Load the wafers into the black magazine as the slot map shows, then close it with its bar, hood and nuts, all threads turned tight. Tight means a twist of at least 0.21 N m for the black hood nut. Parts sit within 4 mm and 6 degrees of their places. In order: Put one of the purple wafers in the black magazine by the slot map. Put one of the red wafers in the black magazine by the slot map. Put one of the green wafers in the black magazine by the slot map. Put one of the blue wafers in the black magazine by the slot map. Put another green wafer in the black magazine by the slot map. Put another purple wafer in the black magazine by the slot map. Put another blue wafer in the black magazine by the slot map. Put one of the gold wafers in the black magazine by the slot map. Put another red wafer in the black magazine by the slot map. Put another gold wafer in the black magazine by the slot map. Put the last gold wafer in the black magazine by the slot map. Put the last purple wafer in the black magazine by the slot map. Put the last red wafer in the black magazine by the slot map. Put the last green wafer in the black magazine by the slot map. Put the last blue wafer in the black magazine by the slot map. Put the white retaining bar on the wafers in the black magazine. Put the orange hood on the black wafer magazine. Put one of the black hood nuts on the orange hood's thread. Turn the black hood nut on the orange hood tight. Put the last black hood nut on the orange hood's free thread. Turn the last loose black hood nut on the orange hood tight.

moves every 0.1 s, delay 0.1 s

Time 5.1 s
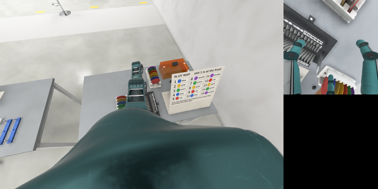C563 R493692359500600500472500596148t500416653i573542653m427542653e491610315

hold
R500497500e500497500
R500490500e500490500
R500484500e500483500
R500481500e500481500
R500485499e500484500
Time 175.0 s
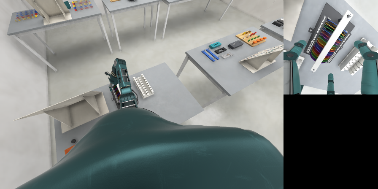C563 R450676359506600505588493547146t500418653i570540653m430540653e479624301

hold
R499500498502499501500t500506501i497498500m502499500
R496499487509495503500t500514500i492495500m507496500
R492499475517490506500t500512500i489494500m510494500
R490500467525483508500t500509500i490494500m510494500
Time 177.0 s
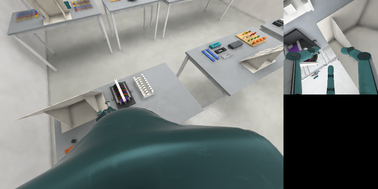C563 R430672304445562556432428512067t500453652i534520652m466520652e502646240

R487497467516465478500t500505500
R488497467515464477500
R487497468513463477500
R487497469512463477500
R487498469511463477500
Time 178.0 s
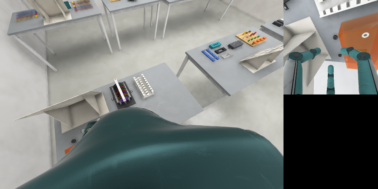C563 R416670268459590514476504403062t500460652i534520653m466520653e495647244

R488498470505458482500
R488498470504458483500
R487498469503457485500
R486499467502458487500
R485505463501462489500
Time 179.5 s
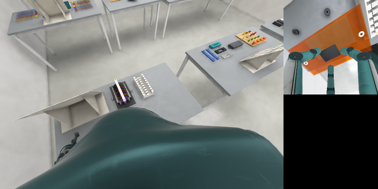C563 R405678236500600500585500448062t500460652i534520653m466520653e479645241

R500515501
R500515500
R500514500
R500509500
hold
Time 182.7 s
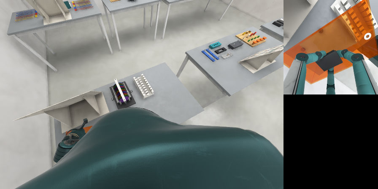C563 R416664258499600500564500423030t500477651i520512652m480511652e481646244

R531483540500515500500
R532484540500515500500
R532485540501515500500
R533486541501515500500
R533488541501515500500
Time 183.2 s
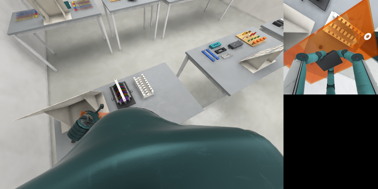C563 R432656280498600500540500408030t500477651i520512652m480511652e484646248

R532488541502515500500
R532488541502515500500
R532488542501515500500
R530489542501515500500
R528489544501516500500i470484480m531482478
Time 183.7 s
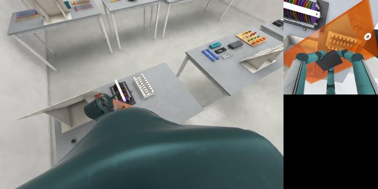C563 R449651302498600501513501401030t500477651i520512652m480511652e483645256

R527489545501517500500i470484480
R524490547502517499500i470484480
R519490548502517499500i469484480
R513491548501518500500i469484480
R506492549500519500500i469484480
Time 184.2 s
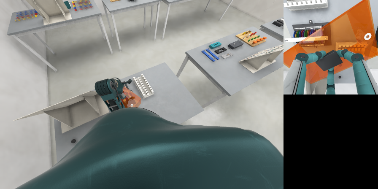C563 R460646326498600502481502402030t500477651i520512652m480511651e479641272

R497494549500518500500i469484480
R488496549500518500500i469484480
R480499545500517500500i469484480
R475501540500514499500i469485480
R475502532500511499500i469485480
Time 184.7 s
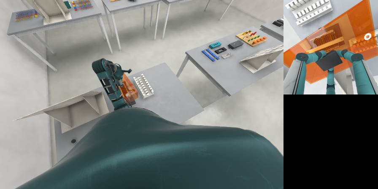C563 R454646351500600500451500413030t500477651i520512652m480511651e470629289

R479501523500508500500i469485480
R486500513500505500500i469485480
R494499506i469485480
Ri469485480
Ri469485480
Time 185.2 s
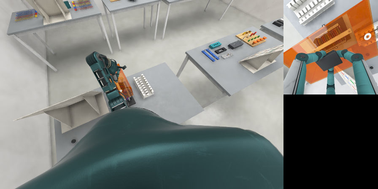C563 R448647358500600499444500417030t500477651i520512652m480511651e466624294

Ri469485480
R500495499i469485480
R499489499i469485480e500491500
R500480499i469485480e500482500
R500476499i469485480e500478500
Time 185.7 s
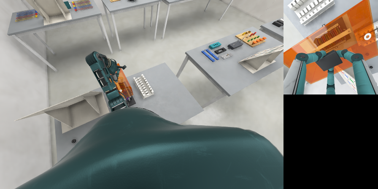C563 R448647358500600500445500417030t500477651i520512652m480511651e466624294

R501477499t500521490i469485480e500479500
R500481499i469486480e500481499
R500489500i469486480e501490499
Ri469486480
Ri469486480
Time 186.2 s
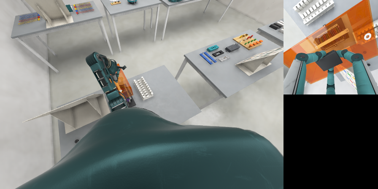C563 R448647358500600500445500417030t500477651i520512652m480511651e466624294

Ri469486480
Ri468486480
Ri468486480
R501503498i468486480
R502512498500500501500i468486480m532482478
R503520497499500502500i468486479
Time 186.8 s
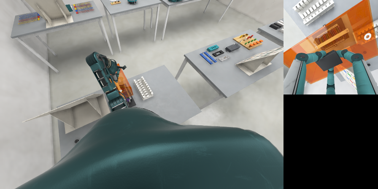C563 R448648358500600500445500417030t500477651i520512652m480511651e466624294

R503523496498501502500i468486480
R503520497i468486480
R502515498499500501500t499521490i468486480m532481477
R501507499t499521490i468486480
R500501499t499521490i468486480
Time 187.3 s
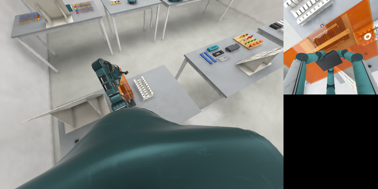C563 R449659356498600497444496417030t500476651i520512652m480511651e469628291

R500498499t499521490i468486480
Rt499521490i468486480
Ri468486480
Ri468487480
Ri468487480
Rt499521491i468487480
R501497499t499521491i468487480
Rt499521491i468487480
Ri468487480m532481476
Ri468487480
Ri468487480
R499499500i468487480
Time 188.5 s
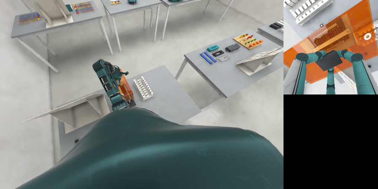C563 R449660356497600497444496417030t500476651i520512652m481511651e470629290

R499504499t499521491i468487480
R500515499t499521491i468487480
R500526499t499521491i468487480m533481476
R500532500t499521491i468487480
R500535500t499521491i468487480
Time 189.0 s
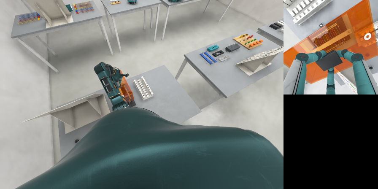C563 R449667356497600497444496417030t500476651i520512652m481511651e470630289

R501536500t499521491i468487480
R501534499i468487480
R500529499i468487480
R500521499i468487480
R500509499i468487480
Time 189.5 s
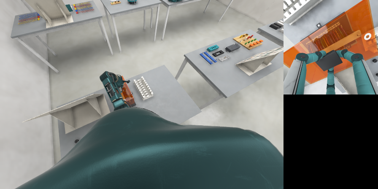C563 R448688356497600496444496417030t500476651i520512652m481511651e472633285

Ri468487480
Ri468487480m533480475
Rt499520491i468487480
Rt499520491i468488480
R500498501501501500500t499520491i468488480
R500501501t499520491i468488480
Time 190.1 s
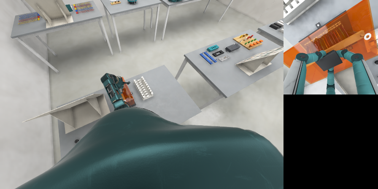C563 R449689356497600497444496417030t500476651i520512652m481511651e472633285

R500505500t499520491i468488480
R501508499t499520491i468488481
R501509499t499520491i468488481
R500508500500500500500t499520491i468488481
R500503500t499520491i468488481
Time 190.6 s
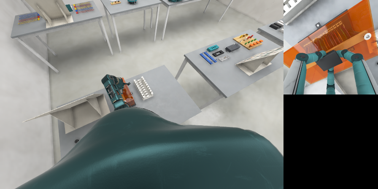C563 R449693356497600497443496418030t500476651i520512652m481511651e472633285

Rt499520491i468488481
Rt499520491i469488481
Rt499520491i469488481
R500500499t499512495i480492490m522487487
Rt500502500i496499499m504498499
Rt500499500i501500500m499500500
Rt500498500i501501500m499501500
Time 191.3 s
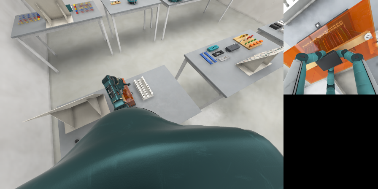C563 R448694356498600497444496418032t500475651i521512652m480512652e472633286

R500500500t500498500i501501500
Rt500498500i502501500m499501500
Rt500492501i508505500m492505500
Rt500484501i513508500m485508500
Rt500482501i511506500
Rt500485500m493504500
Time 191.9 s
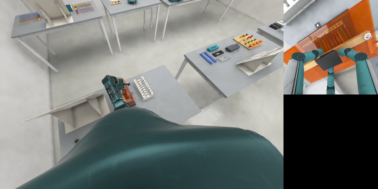C563 R448694357497600498444497418060t500461652i532519652m467519652e472633286

Rt500490500
hold
Rt500498500
Rt500500501
Rt500502501
Rt500503501
Rt500505500
Rt500505500
Rt500505500
Rt500505500
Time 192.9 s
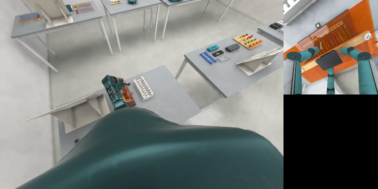C563 R448694357498600498443497418067t500456653i535520652m465520652e472633286

hold
hold
R500498500t500503500
R500490500
R500483500t500501500
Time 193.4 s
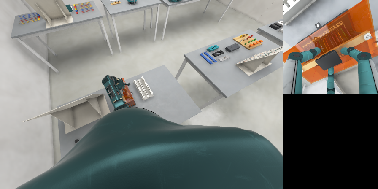C563 R449693356498600498444497418063t500460653i535520652m465520652e472633286

R500482500
R500487500t500499500
R500493500
hold
hold
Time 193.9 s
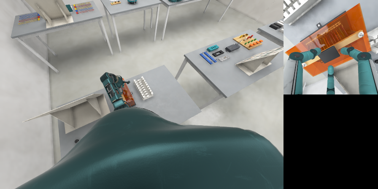C563 R448687356497600497443496418063t500460653i535520652m465520652e472633286

hold
hold
hold
R500500501
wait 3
R500492489500499500500t500505500i496498500m504498500
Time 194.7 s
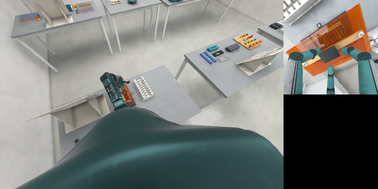C563 R448687357497600497443496418064t500460653i535520652m465520652e472632286

R500485476500498500500
R501487459499496499500t500506500i496498500m504498500
R500493445499493499500t500505500i496498500m504498500
R498498438499491500500i496498500m504498500
R496500436498490500500t500503499m503498499
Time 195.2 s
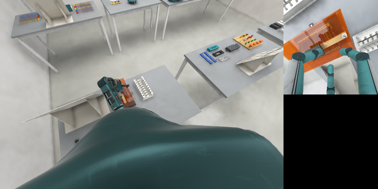C563 R448682337498600497450497413052t500467653i530517652m470517652e478642268

R491501437498490500500t500508497i490494497m510494497
R486502438498490500500t500502500i499499500m502499500
R480502440498490500500t500505499i494497498m506497499
R474501443498490500500t500496502i504502502m497502502
R466500448497490500500
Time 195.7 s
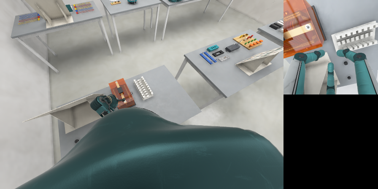C563 R443682308499600496465496406039t500472652i524514651m476514651e484646253

R459501453497490501500
R452503459498490501500t500498500
R448507464498490500500
R449518468498491500500
R453530472498491501500
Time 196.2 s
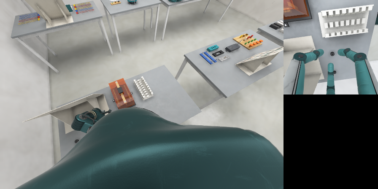C563 R421683284500600493483494402045t500469653i527516653m473515653e477645250

R463542478498490502500
R473552484498490502500
R483558490498492501500
R490556494499495501500
R496546497
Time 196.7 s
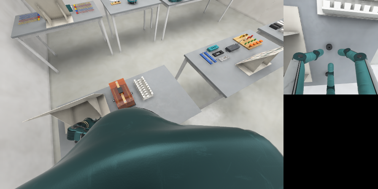C563 R403710273501600490500490400046t500469652i527516653m473515653e466642250

R498532499500499502500
R500516500
R500505500
hold
hold
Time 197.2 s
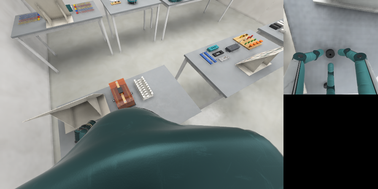C563 R402721272500600490502490401046t500469652i527516653m473515653e464641250

R499503499t500503500i497498500m503498500
R498507499t500505500i495497500m505497500
R498511499t500505500
R500513500t500505500i495497500m505497500
R500509500t500505500i495497500m505497500
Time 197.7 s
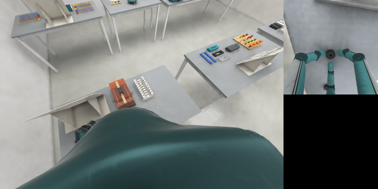C563 R401724272500600490502490400037t500473652i523514653m477513653e462640250

Rt500505500i495497500m505497500
Rt500505500i495497500m505497500
Rt500505500i495497500m505497500
Rt500502499i496498498m504498498
Rt500506497i491495495m509495495
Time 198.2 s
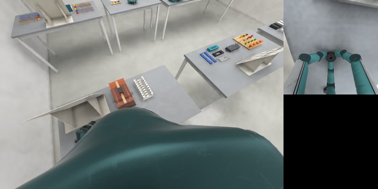C563 R401726272500600490502490400025t500479653i518511654m482510654e461640250

Rt500510495i486492492m513492492
R500499500t500511495i485492492m514492492
R500494500
R500486500
R501473501m512493494
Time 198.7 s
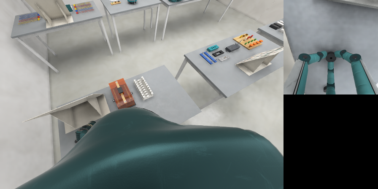C563 R401723272500600490502490400023t500480652i518510652m484509652e463640250

R503460503
R508449510
R515444517500501499500
R522448526
R529455535500501499500
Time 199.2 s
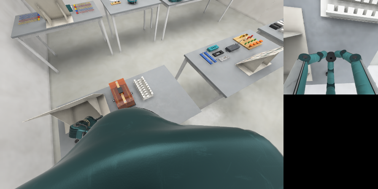C563 R406700277499600491501491400023t500480652i518510652m484509652e470643250

R535465542500502499500
R538474547
R541483549500501499500
R542489550500501500500
R542494550500501500500
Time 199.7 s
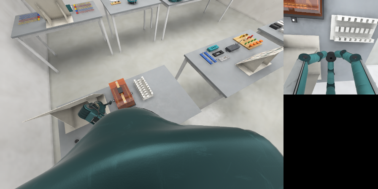C563 R427685303499599490499490401023t500480652i518510652m484509652e480645255

R541497550500502499500
R541499551
R541500551501501499500
R542500550501501500500
R542500550501501500500
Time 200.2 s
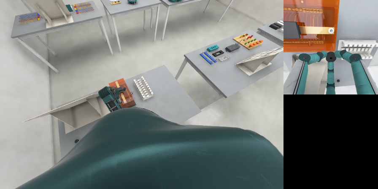C563 R448684328499599489497489401023t500480652i518510652m484509652e482644262

R541499550501501500500
R541499550501502499500
R540500549
R537500546
R530500536
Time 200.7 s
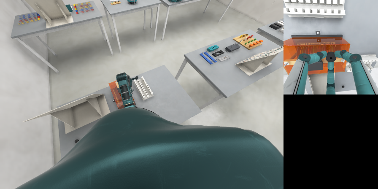C563 R470684354499599489494489401023t500480652i518510652m484509652e485639279

R521499525
R510499512
hold
hold
hold
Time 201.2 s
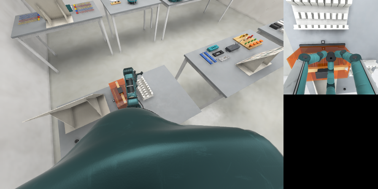C563 R477684364500600490494490401023t500480652i518510652m484509652e488635287

hold
hold
R499501500
hold
hold
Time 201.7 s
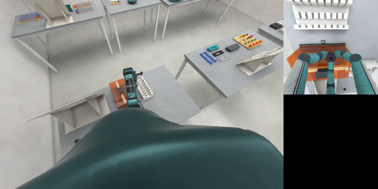C563 R477684363500600490494490401023t500480652i518510652m484509652e487635287

hold
B495500500
B483500500
Ri486490492m512494494 B470500500
B463500499
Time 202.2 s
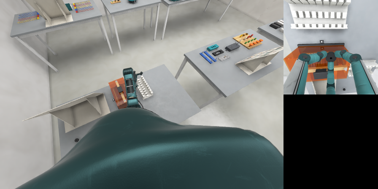C563 R477685362500599489494489401023t500480652i518510652m484509652e488635285

Ri486490492m512494494 B468500499
Ri486491492m512494494 B482500500
Ri486491492m512494494 B491500509
Ri486491492m512494494 B490500525
R497504507499500500500i486491493m512494494 B483499543
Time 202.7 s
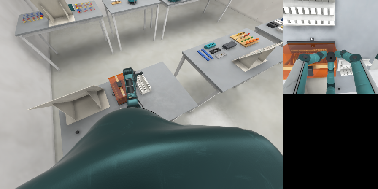C563 R477684364499600491494491401023t500480652i518510652m483510652e487635289

Ri486491493m512494494 B477499553
Ri486491493m512494494 B476499552
Ri486490492m512494494 B481499542
Ri486490492m512494494 B489500524
Ri486490492m512494494
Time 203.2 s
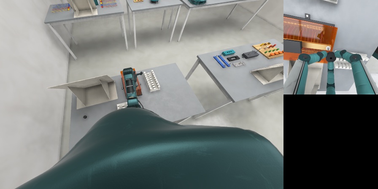C562 R477683365499600491494491401023t500480652i518510652m483510652e487635291

R501505509i486490492m512494494
Ri486490492m512494494
Ri486490492m512494494
R500497495i487490492m512494494
Ri487490492m512494494
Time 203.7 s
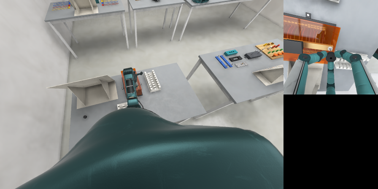C563 R477684363499599490494490401023t500480652i518510652m483510652e488635287

Ri487490493
Ri487490493
Ri487490493
Ri486490493
R500500499i487490493
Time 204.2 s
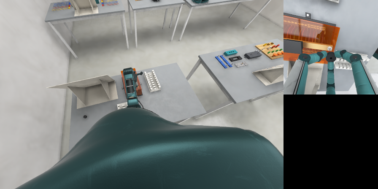C563 R477684363499599490494490401023t500480652i518510652m483510652e487635286

R501501500501500500500i487490493
R501502502i486490493
Ri486490493
Ri486490493
Ri486490492m512494494
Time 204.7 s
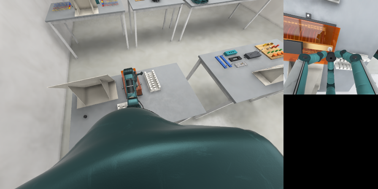C563 R477685364499600491494491401023t500480652i518510652m483510652e487635287

Ri486490492m512494494
Ri486490492m512494494
Ri487490493
R501499500i487490493
Ri487490493
